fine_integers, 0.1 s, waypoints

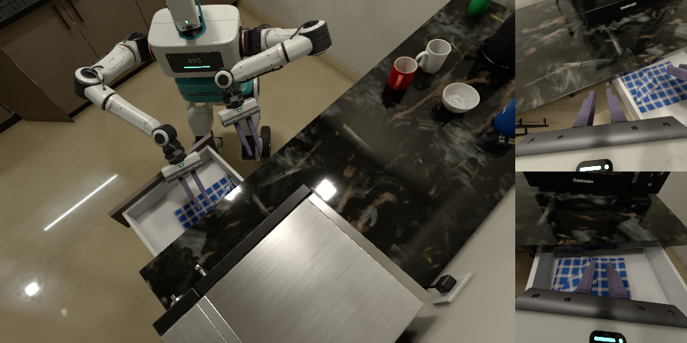R 643 46 883, 63 39 -67, 52 -86 0, 26. L 467 223 936, 58 31 -76, 48 -88 0, 26. Camera 1028 339 1900, -44 -9 -89, -4 100 -9
64348,4605,88257,-25876,-7212,-11486,2600,46651,22288,93634,-27052,-6996,-10110,2631

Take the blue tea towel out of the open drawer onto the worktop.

63459,14477,82251,-25926,-7717,-11008,2600,44356,25118,95202,-27119,-6975,-9861,2631
